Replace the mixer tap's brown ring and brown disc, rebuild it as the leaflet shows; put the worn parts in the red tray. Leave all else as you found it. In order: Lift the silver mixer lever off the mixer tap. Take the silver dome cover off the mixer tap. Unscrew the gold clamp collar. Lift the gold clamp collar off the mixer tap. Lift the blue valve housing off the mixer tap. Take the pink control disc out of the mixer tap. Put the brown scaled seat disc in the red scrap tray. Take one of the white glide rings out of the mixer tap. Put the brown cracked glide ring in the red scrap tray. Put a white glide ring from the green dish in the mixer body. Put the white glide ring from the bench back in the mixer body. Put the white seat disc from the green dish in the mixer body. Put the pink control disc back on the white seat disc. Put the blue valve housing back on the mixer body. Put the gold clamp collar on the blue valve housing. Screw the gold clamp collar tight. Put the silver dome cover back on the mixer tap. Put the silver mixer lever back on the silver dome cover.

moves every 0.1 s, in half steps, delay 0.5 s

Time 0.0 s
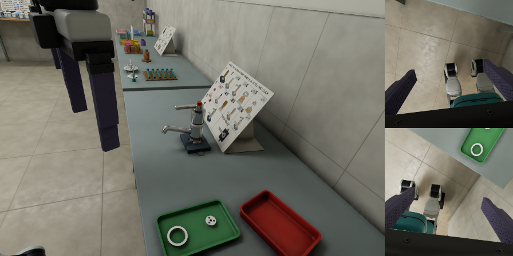C532 R466546328500600500566500425128e458514262 L420550398500600500566500425128e348506395

hold
B502500503
B506500510
B511500519
B517500529
B522501539
R500502503 B527501547
L498500503 B531502555
B535502561
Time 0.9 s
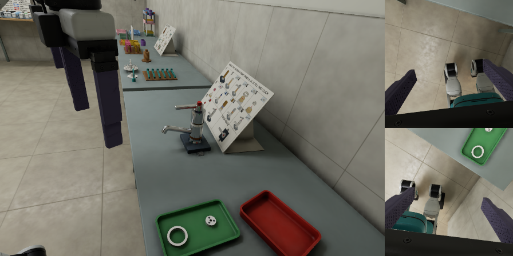C532 R467546331500600500568500426128e459514264 L419550400500600500568500427128e348506395

R499500502 B538502567
B541503572
R499500502 B543503576
B544503578
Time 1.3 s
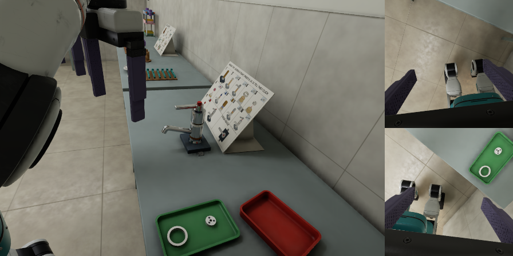C532 R470546353500600500577500436128e470514283 L414550414500600500577500436128e344506400

B545503578
L498500499 B545504578
B544503577
B542503575
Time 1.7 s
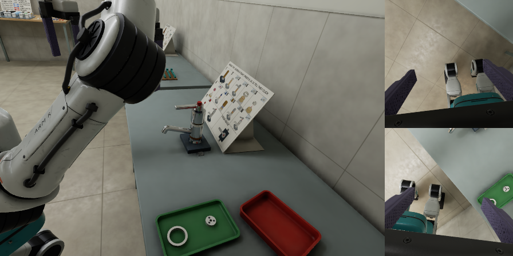C532 R469546388500600500588500453128e484514318 L401550437500600500589500454128e337506408

B540503571
B538502566
L500500500 B534502559
B530502552
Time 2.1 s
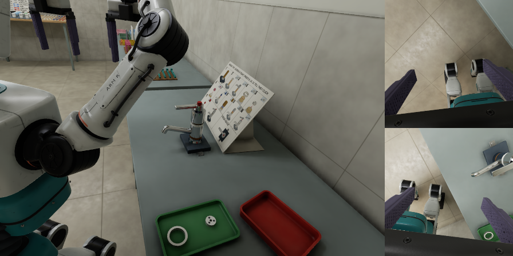C532 R459546428500600500597500476128e490514363 L382550458500600500597500476128e326506415

B525501545
R501498498 B520500537
B515500527
B510500517
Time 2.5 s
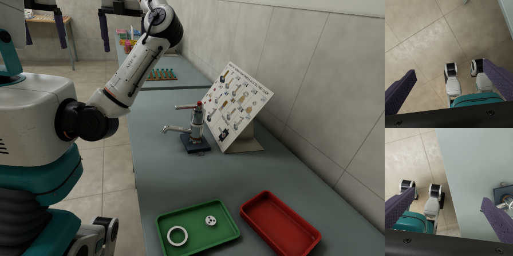C532 R443546460500600500600500497128e486514404 L360550473500600500600500497128e315506418

R501500498 L503500500 B505500508
B502500499
B502500490
B503500483
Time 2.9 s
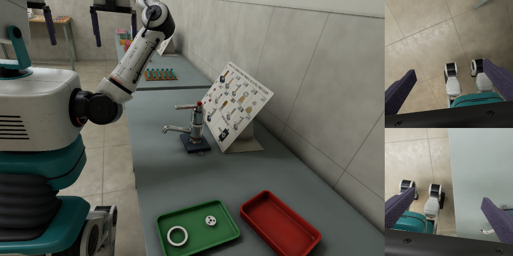C532 R430546477500600500599500510128e479514430 L346550479500600500599500510128e308506419

B505500476
B507500468
R503500500 L502500501 B508500461
B509500454
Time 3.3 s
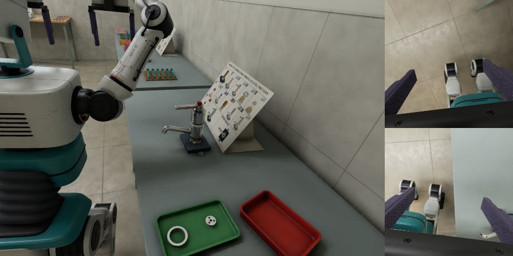C532 R428546479500600500599500512128e478514435 L345550481500600500599500512128e306506420

B511499448
B512499442
L502500501 B513499437
B514499432
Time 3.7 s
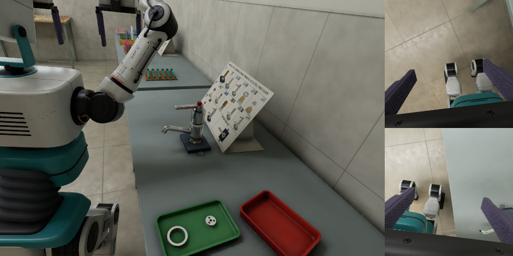C532 R436546478500600500600500503128e481514430 L353550486500600500600500504128e309506428

B514499429
B515499425
R501500498 B516499422
B516499420
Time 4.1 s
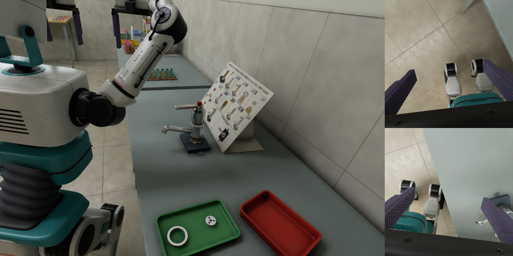C532 R450546473500600500599500489128e489514419 L369550494500600500599500489128e318506444

B516499419
L501500498 B516499419
B517499419
B516499419
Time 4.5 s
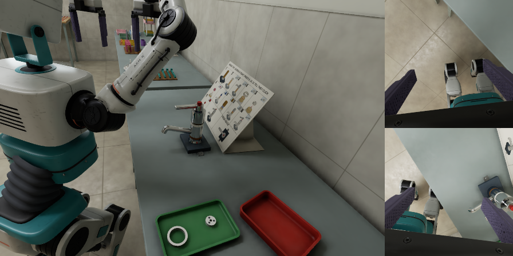C532 R472546461500600500594500465128e495514402 L399550501500600500594500465128e334506463

B516499421
B515499424
B515499427
B514499430
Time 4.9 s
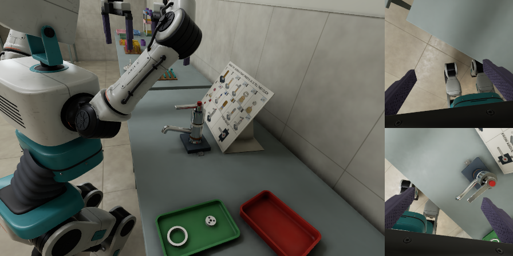C532 R488546447500600500584500445128e497514381 L425550502500600500584500445128e357506480

B513499435
B512499440
L499500502 B511499445
L499500502 B510500451
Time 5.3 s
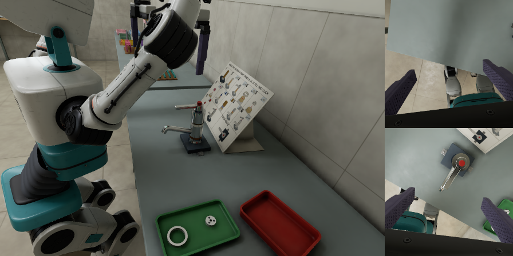C532 R503546424500600500566500425128e495514361 L457550494500600500566500425128e383506491

R499500502 B509500458
B507500465
B506500472
B504500480
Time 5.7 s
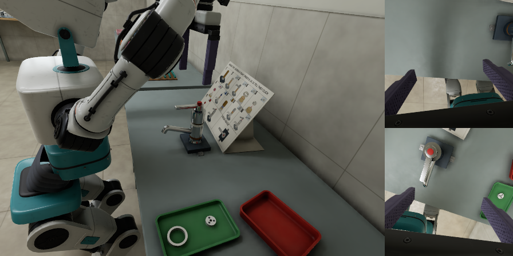C532 R510546406500600501550500413128e489514344 L478550483500600500550500413128e406506495

L499500502 B503500487
R500498503
L499500502 B500500498
B500500498
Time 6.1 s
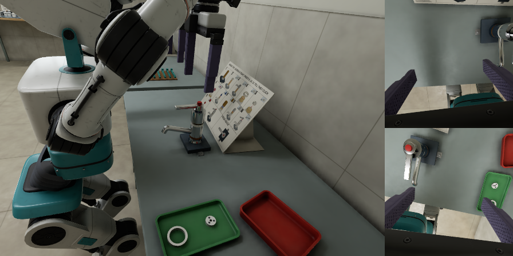C532 R512546395500600500540500408128e483514335 L489550476500600500540500408128e421506495

B501500497
B501500495
B501500493
B502500492
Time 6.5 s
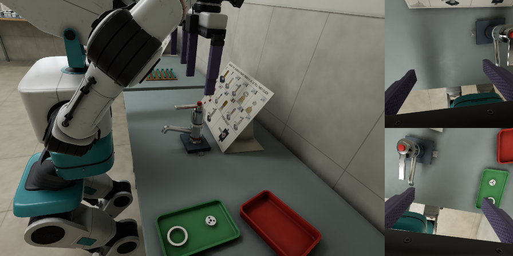C532 R512546391500600500535500406128e481514332 L493550472500600500536500407128e426506495

B502500491
B502500490
B502500488
B503500487
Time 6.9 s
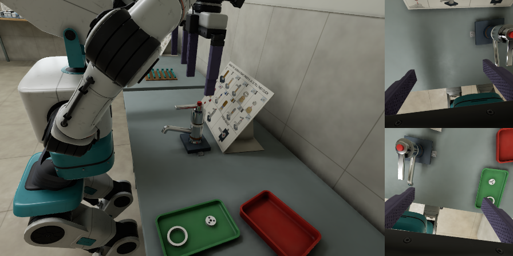C532 R512546390500600500534500406128e481514332 L494550472500600500535500406128e426506495

B503500486
B503500486
B503500485
B503500484
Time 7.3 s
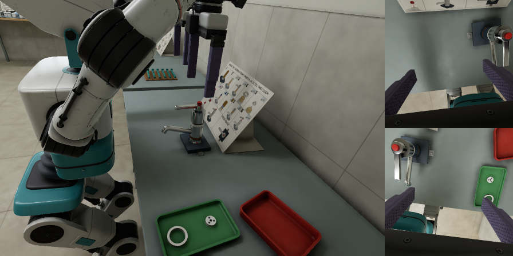C532 R513546387500600500532500405128e479514330 L497550469500600500532500405128e430506495

B503500483
B504500483
B504499483
B503499483
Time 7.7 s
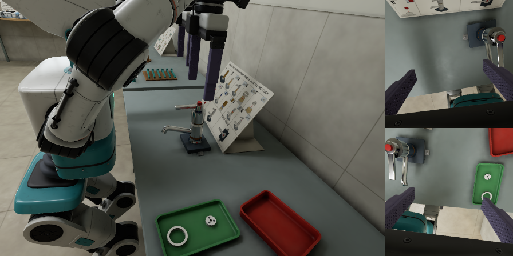C532 R513546383500600500527500404128e477514327 L501550465500600500528500404128e434506494

B503500483
B504500483
B504500483
B503500483
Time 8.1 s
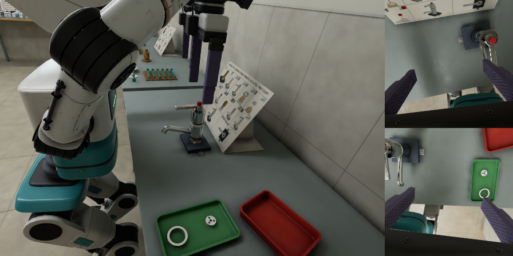C532 R513546378500600500522500403128e474514324 L505550461500600500523500403128e440506493

R498500499 B503500484
B503500485
B503500485
B503500486
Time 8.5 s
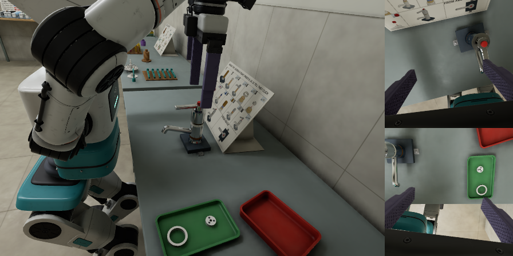C532 R512546372500600500517500401128e471514321 L509550456500600500517500402128e446506491

B503500487
B502500489
B502500490
B502500491
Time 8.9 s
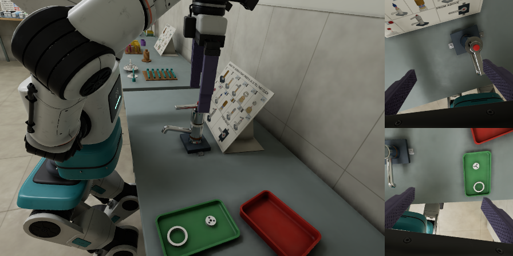C532 R512546367500600500512500401128e468514318 L513550451500600500513500401128e451506489

B502500492
B501500494
B501500495
B500500496
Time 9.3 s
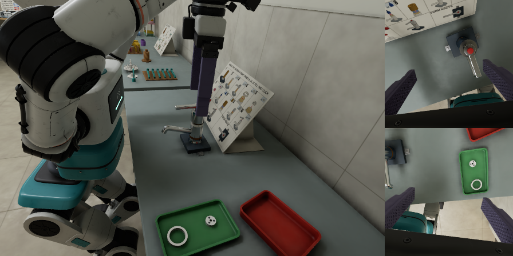C532 R511546364500600500509500400128e465514316 L515550448500600500509500400128e456506488

hold
hold
hold
hold
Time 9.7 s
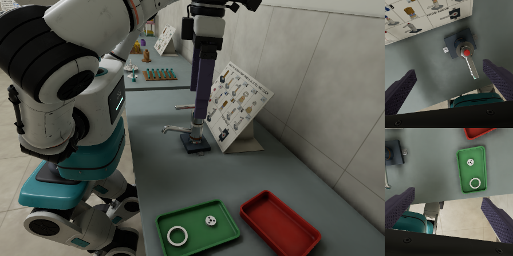C532 R511546362500600500506500400128e464514315 L517550445500600500507500400128e458506487

hold
hold
hold
hold
hold
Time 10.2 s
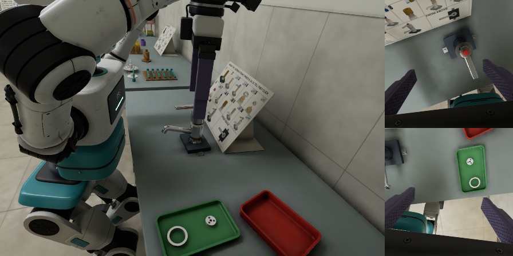C532 R510546361500600500506500400128e463514314 L517550444500600500506500400128e459506486

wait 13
R498498499
R498496496500500497500
R498494493501500496500
R497494490501500496500e483494493
R495492489501500496500e478492494
R495488486500500493500e474492491
R495488484500502490500e471494489
R493486483500502490500e468494486
R490484480503500490500e465494484
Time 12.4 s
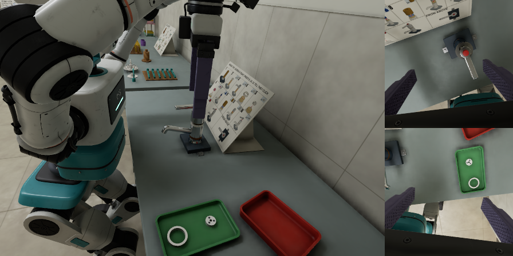C532 R510545360502600500506500400128e462513313 L517550444500600500506500400128e459506486

R489484477503500490500e459496482
R489484475502500487500e456498483
R486484475502500487500e453498480
R484484474502500487500e451500479
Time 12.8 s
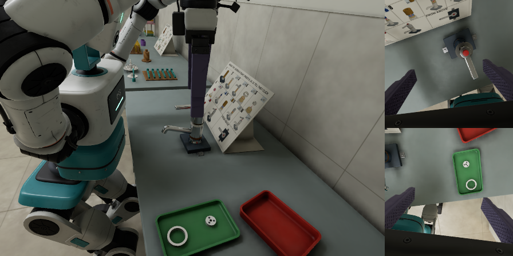C532 R509543358506600501506500400128e456512312 L517550444500600500506500400128e459506486

R483484473503500485500e446504478
R483486473505500484500e445508477
R481486471506498485500e443512476
R480486470506498485500e443516476
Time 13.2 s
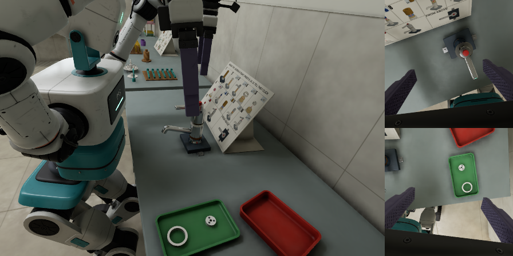C532 R507539352516599502505501400128e448511308 L517550444500600500506500400128e459506486

R480488470507498483500e442520475
R478492472507496483500e442526475
R477494474507494483500e444530474
R478496476509494481500e444536474
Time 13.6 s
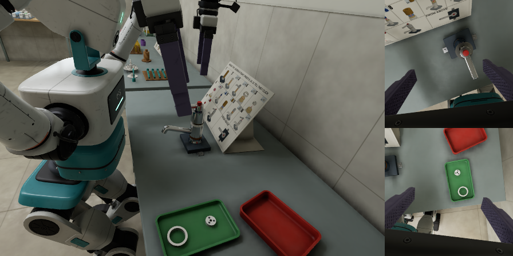C532 R503536347528596505505504400128e436512303 L517550444500600500506500400128e459506486

R480498480509492481500e447540474
R478500476512496484500e453546473
R474504461517508490500e460554471
R474508451522514494500e465560470
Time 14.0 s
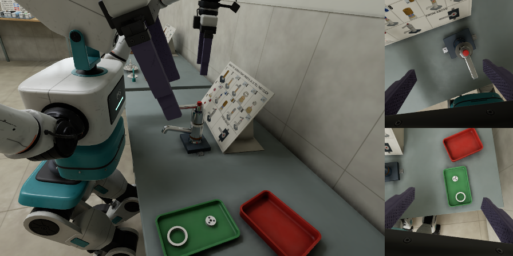C532 R498533340540591511509508401128e423517297 L517550444500600500506500400128e459506486

R475512452522514496500e472562470
R478514459522512496500e480562473
R481518469521510498500e489562475
R483520475523508499500e495562476
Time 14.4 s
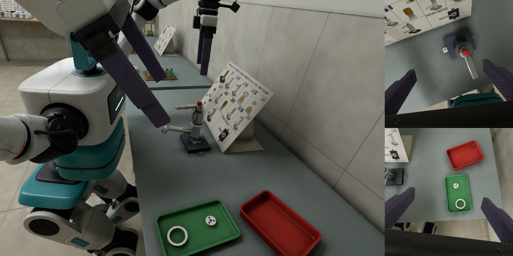C532 R493533335551584520515514402128e411526291 L517550444500600500506500400128e459506486

R487522483522504501500
R491522491520502500500
R497522498517500500500e519556481
R496520505516496502500e527550483
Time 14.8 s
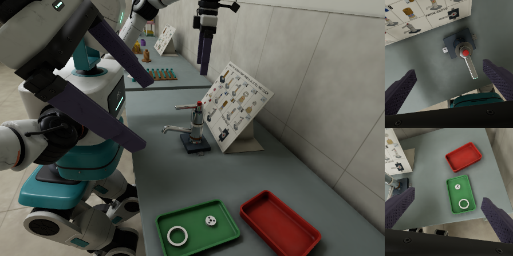C532 R488535325557576529506531405128e405541284 L517550444500600500506500400128e459506486

R499518512513494502500e531544485
R501516518512494501500e537540487
R504514522509492501500e541536488
R504510525506490502500e547526490
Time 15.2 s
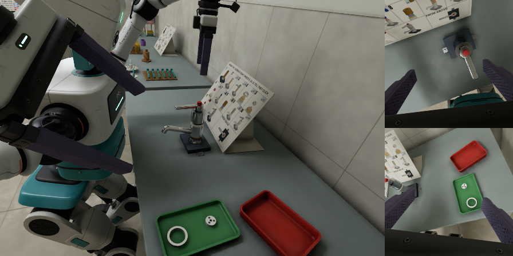C532 R485540321560570540504547412128e406555279 L517550444500600500506500400128e459506486

R503508530504490501500e549520491
R503506534502492501500e547514492
R501504536499492502500e546506494
R501502536497492500500e544496497
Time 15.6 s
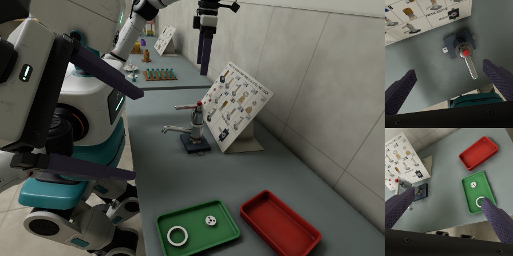C532 R485544324558565550507557418128e412566275 L517550444500600500506500400128e459506486

R500498534496492499500e543492499
R498498533493492500500
R496498532490494500500
R497502535490494500500e535478506
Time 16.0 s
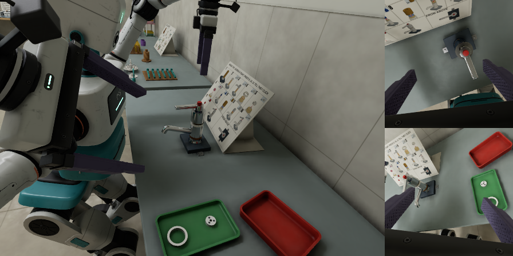C532 R486546330554563556512560421128e422570274 L517550444500600500506500400128e459506486

R499516546484488508500e543470509
R502536556478482516500e545456513
R500544557475480521500e537448514
R494546550475482521500e536446519
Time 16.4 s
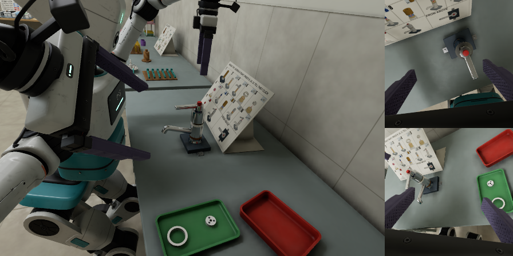C532 R486546338550565557517557419128e432569274 L517550444500600500506500400128e459507486

R491544540473486520500e535448520
R489544532474488518500e531452522
R488540526475490517500e524454522
R489536519477492515500e521456522
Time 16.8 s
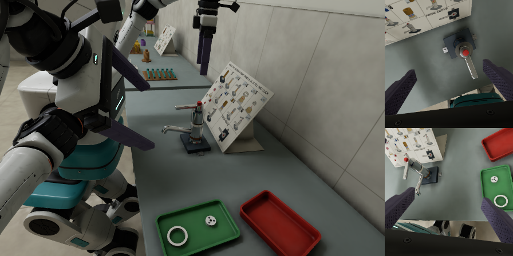C532 R485548346543573553520549415128e442562275 L517550444500600500506500400128e459506486

R489534512476494512500e516458522
R488532506476496512500e512460521
R489526505479498512500e509464521
R490524503482500511500e507468520
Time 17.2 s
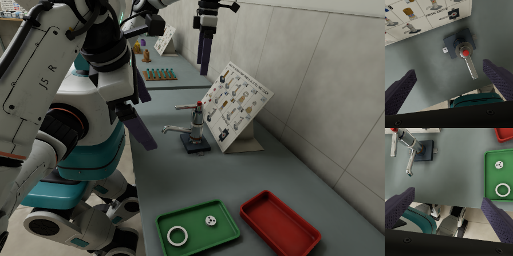C532 R484559357523589539525533409128e449550280 L517550444500600500506500400128e459506486

R491520499484500508500e504472518
R492518497485500507500e501474516
R492516497486500505500e501476516
R494512498488500506500e502480514
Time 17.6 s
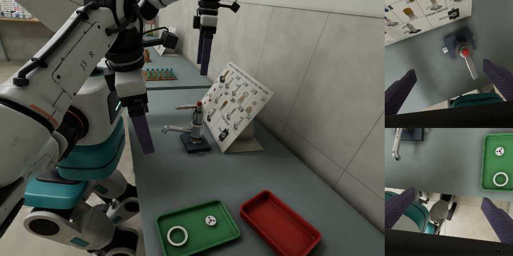C532 R481567360511597522526518405128e453540285 L517550444500600500506500400128e459506486

R495508496491502506500e502484511
R498506496493502502500e500490507
R497504498494500501500
R498502499
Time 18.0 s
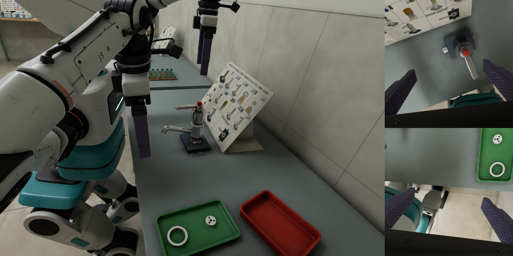C532 R479572360504600509525507404128e454534289 L517550444500600500506500400128e459506486

hold
hold
hold
L501508491500500500460
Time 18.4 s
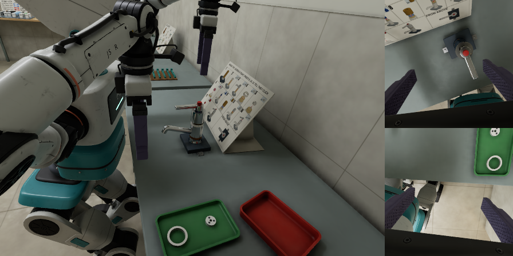C532 R478574360500600502524502403128e454530291 L517550444500600500506500400128e459506486

L501518481500500500460e512506501
L503536465500498500460e525514503
L503552455500496500500e532520504
L502564457500496500460
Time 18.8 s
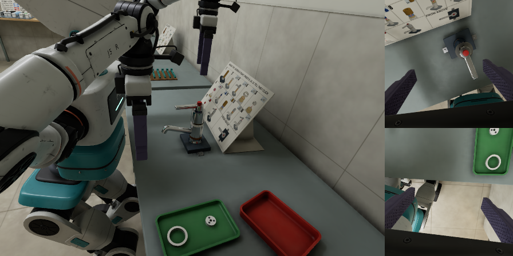C532 R478574359500600500524500403128e455530292 L517550444500600500506500400128e459506486

L503564465500494500460
L501550478500496500460
L500532490498500499478
L500514497497500500500
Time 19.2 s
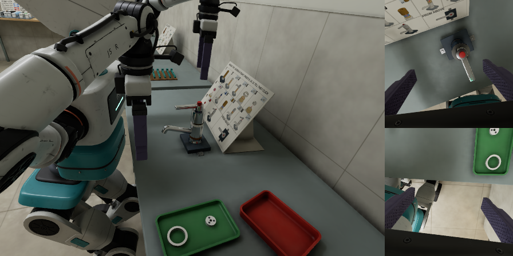C532 R478574359500600500524500403128e455530292 L517553441500600500506500400128e462508486

hold
L501500498500500500500e506506502
hold
hold
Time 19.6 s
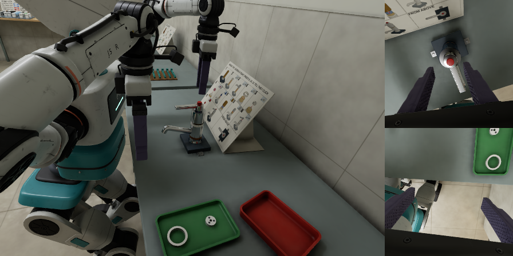C532 R478574359500600500524500403128e455530292 L517567433500600501510501401055e466511486

L502512501
L502528501
L502548501
L502562501
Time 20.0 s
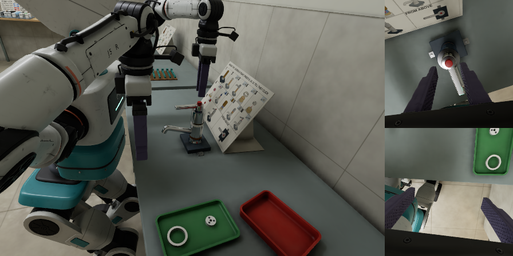C532 R478574359500600500524500403128e455530292 L517569432500600500510500401044e467512487

L500554500e507508507
L500536500500500500460
L500516500500500500460
L500504500500500500460
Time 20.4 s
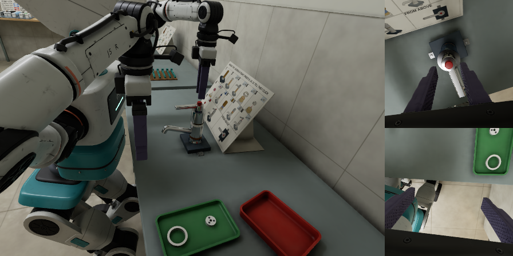C532 R478574359500600500524500403128e455530292 L518572432500600500510500401044e468513488

L500500500500500500460
L500500500500500500490
L500500500500500500490
R500500503500500500460 L500498500500500500490
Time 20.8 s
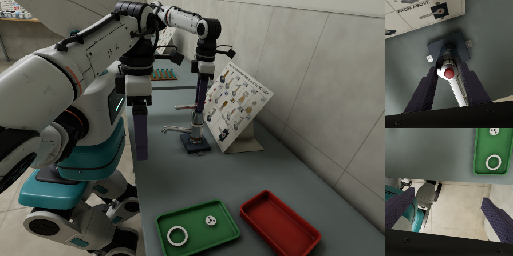C532 R478574359500600500524500403128e455530292 L518583432500600500510500401044e470515490

R506502512500500500460 L500484500
R514502528500500500460 L500466500
R527502552500500500460 L498442506
R540504574500500500472e540458561 L494436518500498500500e480484500
R551506594e548454580 L491458543500490500500e471486523
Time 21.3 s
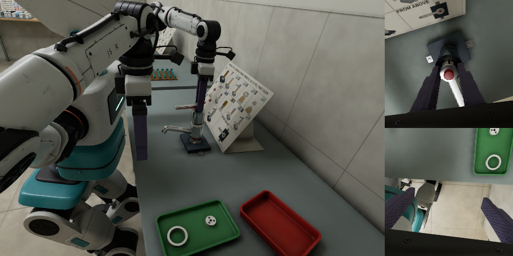C532 R478574359500600500524500403128e455530292 L518584432500600500510500401033e470515490

R555508604e555460592 L486488567501484498500e471496553
R559508610e554470599 L482518593502476497500e472516586
R560508611e552480602 L478540608502468497500
R559506610e548490604 L478556612502464497500e464540600
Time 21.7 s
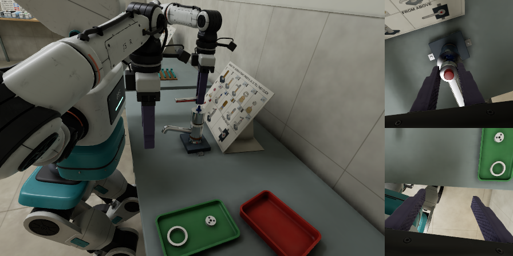C532 R483575368500600500524500403088e459526297 L518575433500600500510500401033e469514489

R559506610e541498607 L478564608504464495500e466548594
R560506608e537506609 L477568607505464496500e463552585
R558508607e532514610 L476564608505464496500e463560582
R554506599e524518604 L477564610504464498500e461570578
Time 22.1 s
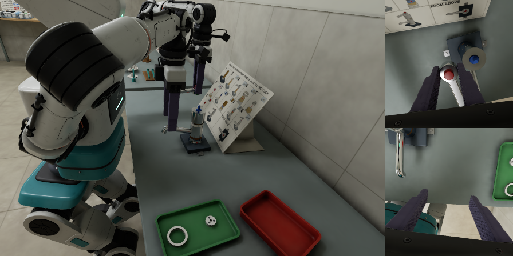C532 R495576391499600499524499403070e471517317 L514575450502600501525500403033e463514501

R546506586e515522592 L479564611506464499500e458576571
R534504559 L477564610506464499500
R521502535 L478568602507466498500e454580553
R511500515 L480574585506472499500e462578542
